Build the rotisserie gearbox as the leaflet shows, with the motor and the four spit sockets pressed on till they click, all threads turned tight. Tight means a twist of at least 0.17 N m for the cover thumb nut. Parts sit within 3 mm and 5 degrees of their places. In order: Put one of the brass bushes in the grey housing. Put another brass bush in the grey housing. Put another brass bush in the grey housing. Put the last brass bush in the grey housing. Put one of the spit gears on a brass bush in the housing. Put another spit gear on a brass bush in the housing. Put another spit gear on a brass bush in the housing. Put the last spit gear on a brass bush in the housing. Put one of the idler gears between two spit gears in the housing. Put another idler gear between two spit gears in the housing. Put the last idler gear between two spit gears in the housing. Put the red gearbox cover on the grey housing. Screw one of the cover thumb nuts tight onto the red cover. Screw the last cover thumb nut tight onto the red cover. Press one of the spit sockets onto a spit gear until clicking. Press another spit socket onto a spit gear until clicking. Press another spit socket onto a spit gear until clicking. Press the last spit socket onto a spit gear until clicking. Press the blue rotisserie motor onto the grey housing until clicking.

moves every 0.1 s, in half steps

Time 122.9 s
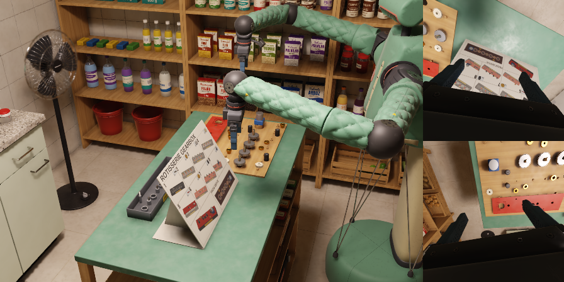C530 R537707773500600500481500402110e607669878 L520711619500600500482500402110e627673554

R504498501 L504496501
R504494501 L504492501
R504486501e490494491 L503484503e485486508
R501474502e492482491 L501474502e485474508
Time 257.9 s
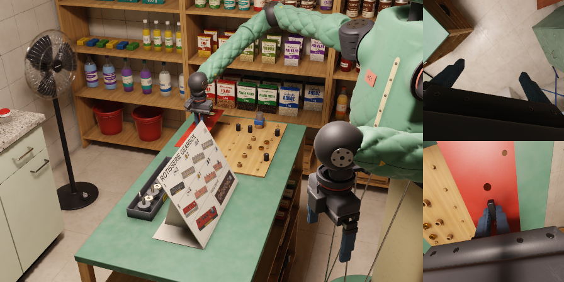C530 R483751718500600500406500533012e574647796 L555661431500600500532500405110e681624427

R453492400
R453492398
R455494401
R453494400
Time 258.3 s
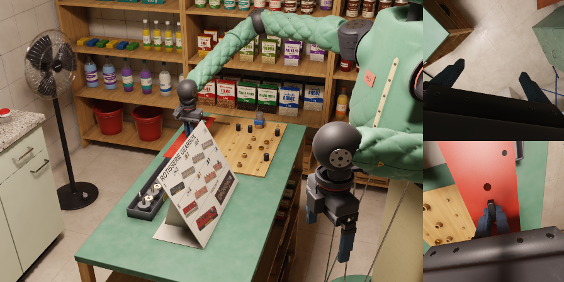C530 R474751700500600500406500534012e557651785 L555661431500600500532500405110e681624427

R453494398500498500500e407516422
R452496398
R449494399
R450496397
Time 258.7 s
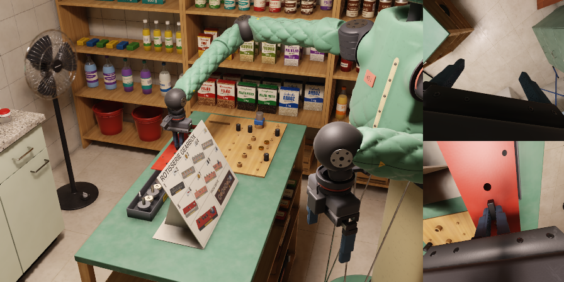C530 R462751676501600501406500533012e541654770 L555661431500600500532500405110e681624427

R453494400499498502500
R452494398
R454496403
R453500400e431518396
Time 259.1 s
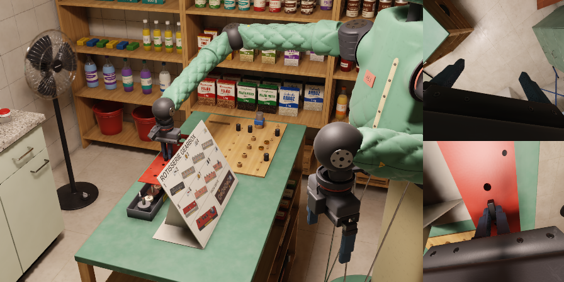C530 R453751658500600500405500532012e528658754 L555661431500600500532500405110e682624427

R454506405e434516392
R455510413
R469518438
R483520466
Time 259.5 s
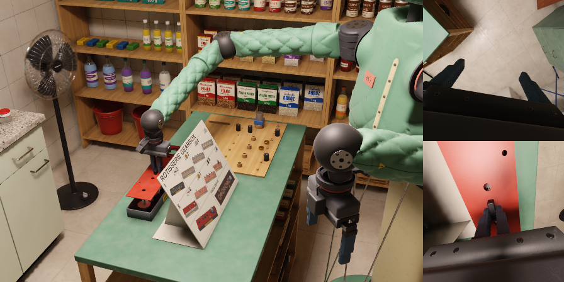C530 R444754639500600500405500532012e518661737 L555661430500600500532500405110e682624427

R495512490
hold
hold
hold
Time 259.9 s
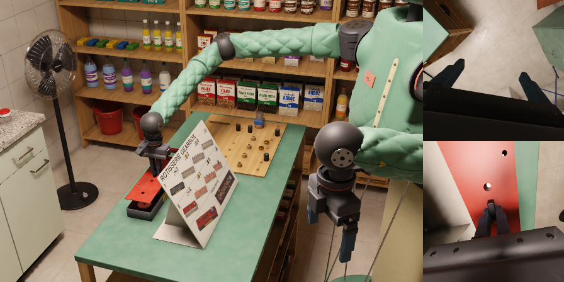C530 R443756638500600500405500532012e517662735 L556660431500600500532500405110e682624427

hold
hold
R501498502
R501498504
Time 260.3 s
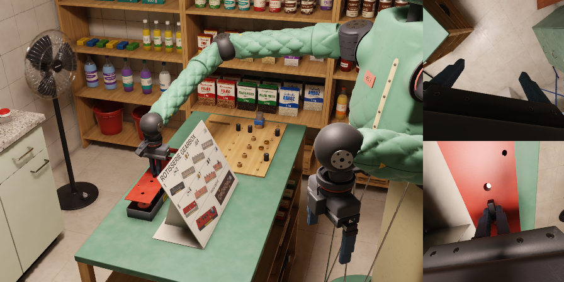C530 R443756637500600500405500532012e517662734 L555661431500600500532500405110e682624427

hold
hold
hold
R501496502
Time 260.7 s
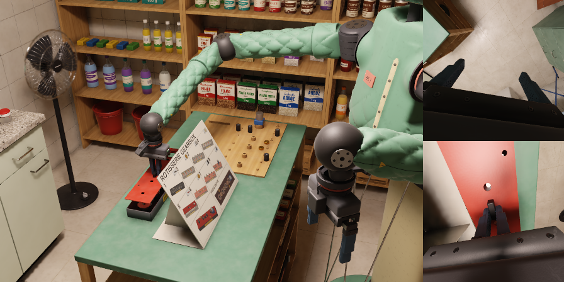C530 R443756638500600500405500532012e517662735 L555661431500600500532500405110e682624427

R501504502
R501516502
R501524502
R501520502
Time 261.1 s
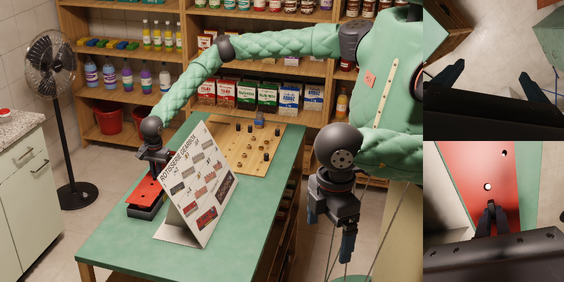C530 R443760638500600500405500532012e517664734 L555661431500600500532500405110e682624427

R503514505
R503512505
R503508503
R502502501
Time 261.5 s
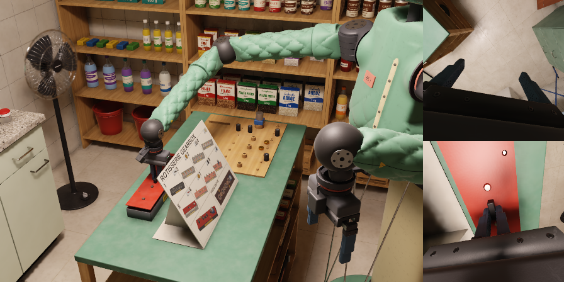C530 R443763638500600500405500532012e517665733 L555661431500600500532500405110e682624427

hold
R501496502
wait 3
R503494503
hold
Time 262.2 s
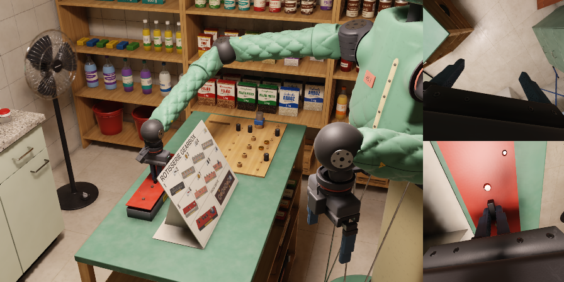C530 R443763638500600500405500532012e517665733 L555661431500600500532500405110e682624427

hold
hold
R501504502
R501510502
R501514502
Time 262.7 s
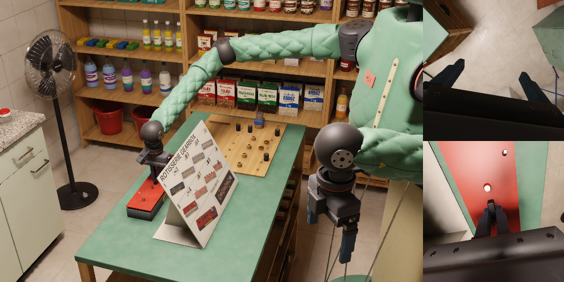C530 R443765638500600500405500532012e517666733 L555661431500600500532500405110e682624427

R501510502
R503506503
hold
hold
R501498502500500500512
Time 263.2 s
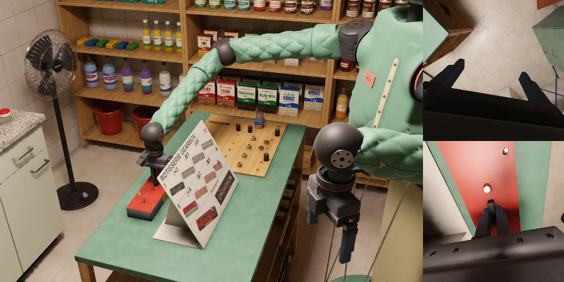C530 R443767638500600500405500532012e517667732 L555661431500600500532500405110e682624427

hold
hold
hold
R501494502
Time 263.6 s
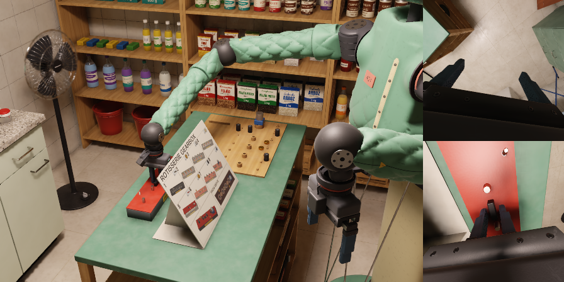C530 R443767638500600500405500532024e517667732 L555661431500600500532500405110e682624427

R501472502
R503450509500498500514
R511438541500488500500
R521446577500476500500
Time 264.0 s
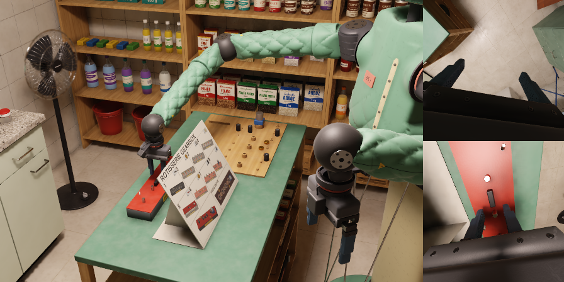C530 R444759641500600501404500529038e518663737 L555661431500600500532500405110e682624427

R525462604498470499500
R527478612498468499500e538482568
R527490617500466500500e540480567
R529496613500464500500
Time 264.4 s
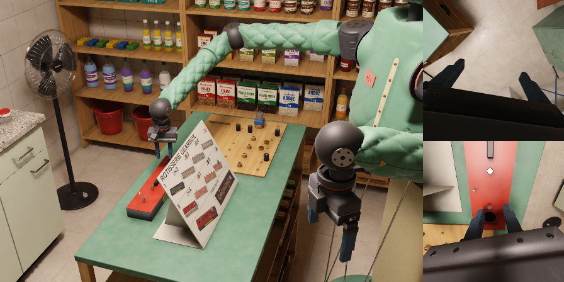C530 R450754666499600500400499503038e528657755 L556660431500600500532500405110e682624427

R537500612501462498500
R545498608501462498500
R559498601500460500500
R568498592500460500500
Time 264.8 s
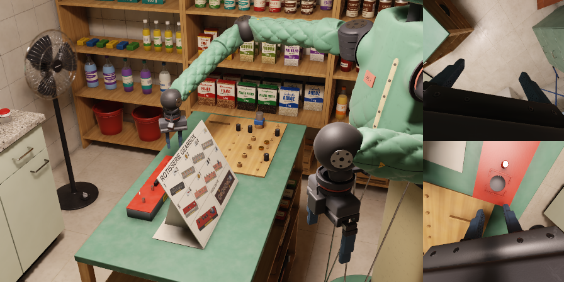C530 R460754687499600500403499475038e541655771 L555661431500600500532500405110e682624427

R578498580501460498500
R587498570501460498500
R595498558500460500500e560482550
R604498550500460500500
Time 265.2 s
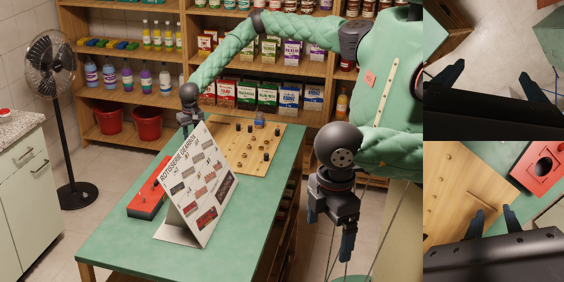C530 R475754700499600500413500451038e557651785 L555660431500600500532500405110e681624427

R610498537501462498500
R617500529501462498500
R618498519500464500500
R617498514500466500500
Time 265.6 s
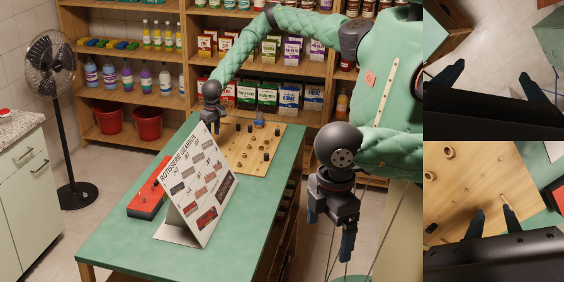C530 R499754706499600500429500429038e573648795 L555661431500600500532500405110e681624427

R617498512501466498500
R619498513499464498500
R617498512499464498500
R617502512500466500500
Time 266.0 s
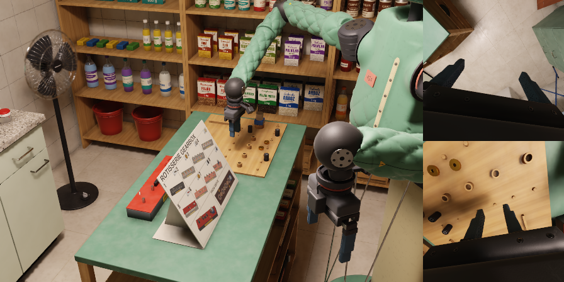C530 R526754709500600500453500412038e588644802 L555661431500600500532500405110e681624427

R617508512500466500500
R613518513501466498500
R601536512501470498500e531496509 Le485498500
R585552509500474500500
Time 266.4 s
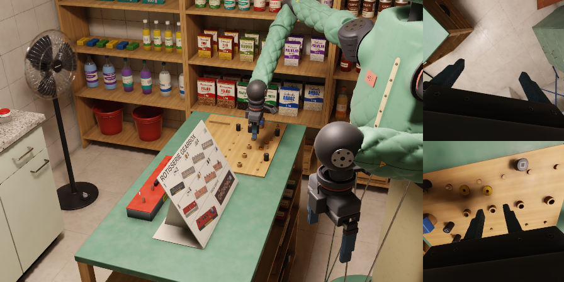C530 R548760711500600500474500403038e599640806 L556661431500600500532500405110e681624427

R553554505498484499500
R528548504
R508528502
R502508501500500500500
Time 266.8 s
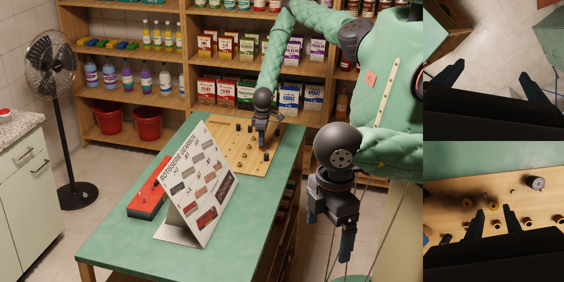C530 R553768711500600500479500402038e597641806 L555661431500600500532500405110e680624427

hold
R504496501
R504502501
R502518501
